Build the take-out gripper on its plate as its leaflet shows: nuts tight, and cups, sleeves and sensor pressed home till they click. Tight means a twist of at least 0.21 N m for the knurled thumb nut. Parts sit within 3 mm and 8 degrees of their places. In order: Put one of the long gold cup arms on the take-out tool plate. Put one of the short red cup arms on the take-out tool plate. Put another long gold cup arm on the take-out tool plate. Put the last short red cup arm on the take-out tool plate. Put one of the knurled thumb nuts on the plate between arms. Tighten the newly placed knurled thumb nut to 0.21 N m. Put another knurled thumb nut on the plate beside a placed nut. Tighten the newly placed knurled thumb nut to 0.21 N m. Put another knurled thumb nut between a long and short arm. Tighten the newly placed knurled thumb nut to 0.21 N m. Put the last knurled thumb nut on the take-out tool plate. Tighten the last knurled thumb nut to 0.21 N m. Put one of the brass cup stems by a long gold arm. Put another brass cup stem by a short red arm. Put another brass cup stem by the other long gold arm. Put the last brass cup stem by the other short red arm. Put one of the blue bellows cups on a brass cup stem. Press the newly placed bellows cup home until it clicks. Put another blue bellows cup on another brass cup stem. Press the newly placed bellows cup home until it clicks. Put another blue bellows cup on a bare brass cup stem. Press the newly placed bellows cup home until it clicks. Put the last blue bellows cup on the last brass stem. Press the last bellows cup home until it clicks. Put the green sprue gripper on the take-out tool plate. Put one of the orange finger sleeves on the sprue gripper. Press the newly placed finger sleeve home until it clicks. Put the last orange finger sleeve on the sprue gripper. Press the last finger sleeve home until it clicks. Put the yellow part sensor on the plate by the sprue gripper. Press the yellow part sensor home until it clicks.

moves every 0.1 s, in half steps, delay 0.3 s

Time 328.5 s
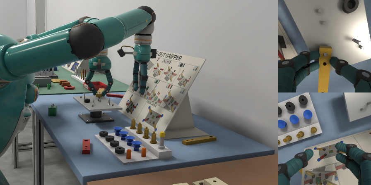C511 R504556542500600500485500599042t500470646i512529647m488529647e466515481 L464571600501600502400501501016t500517645i512484646m488484646e440508670

L500506500
L500500500
hold
hold
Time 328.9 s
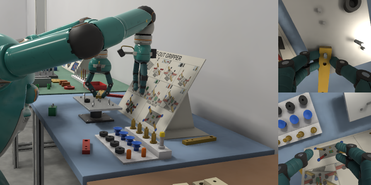C511 R504556543500600500485500599042t500470646i512529647m488529647e466515481 L464573600501600502400501501016t500517644i512484646m488484646e440509670

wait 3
Lt500490496i500507498m500507498
Lt500499500i500501500m500501500
Lt500502500i500499500m500499500
Lt500503500i500497500m500497500
Li500497500
Lt500502500m500498500
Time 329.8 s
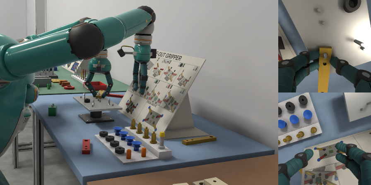C511 R504556542500600500485500599042t500470646i512529647m488529647e466515481 L463573600501600502400501501019t500519645i512483646m488483646e440509670

Li500498500
Li500498500
L500492500t500505500i500494500m500496500
L500474500t500506500m500495500
L503464514500498500500t500508500i500492500m500492500
L508468537500492500500
L513478565500482500500
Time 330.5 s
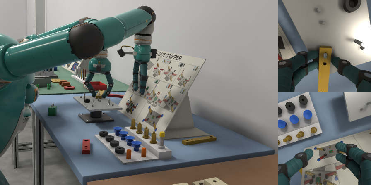C511 R504556542500600500485500599042t500470646i512529647m488529647e466515481 L463572600501600502400501501026t500522645i512479646m488480646e440509670

L519490587500470500500m500498500
L521500599500462500500e448506560
L522506604500456500500m500499500e445506556
L522510604500452500500e448510551
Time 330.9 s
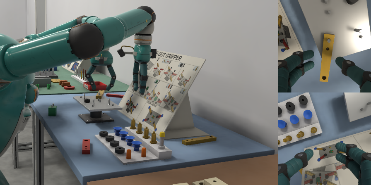C511 R504556542500600500485500599042t500470646i512529647m488529647e466515481 L466566609501600502400501492041t500530645i512472646m488472646e433508678

L522514604500448500500
L522516604500446500500
L522518602500446500500
L522520602500446500500
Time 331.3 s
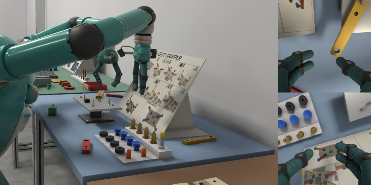C511 R504556542500600500485500599042t500470646i512529647m488529647e467515481 L470567629500600501407501464042t500530645i512471646m488471646e424509687

L524520602501446497500
L524522602502448499500e470508518
L522524602500452500500e475506515
L521524599500458500500
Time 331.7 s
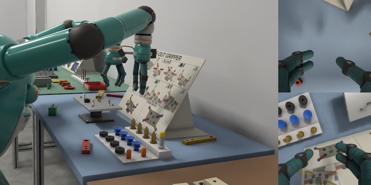C511 R504556542500600500485500599042t500470646i512529647m488529647e466515481 L475571651500600500429500430042t500530645i512471646m488471646e414513695

L519526595502462499500
L518526578502472499500
L513522557501484497500
L507516533500492500500
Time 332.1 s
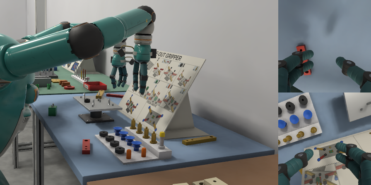C511 R504556542500600500485500599042t500470646i512529647m488529647e466515481 L479575672499600500458500409042t500530645i512471646m488471646e409516698

L503508516
hold
hold
hold
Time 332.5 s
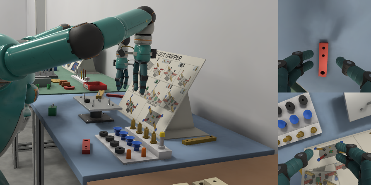C511 R504556542500600500485500599042t500470646i512529647m488529647e467515481 L482580686500600500472500404042t500530645i512471646m488471646e409518700

L497516499t500496500i500504500m500504500
L497532499501500497500
L497538499t500500501i500500501m500501500
L497532499500502500500t500495499i500504499m500504499
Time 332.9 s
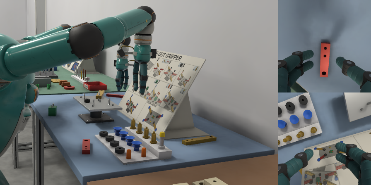C511 R504556542500600500485500599042t500470646i512529647m488529647e466515481 L482582686499600500472500404041t500530645i512472646m488472646e409519700

L498524501t500499500i500501500m500501500
L500518500t500495499i500504499m500504499
L500510500t500501501i500499501m500499501
L500504500i500499501m500499501
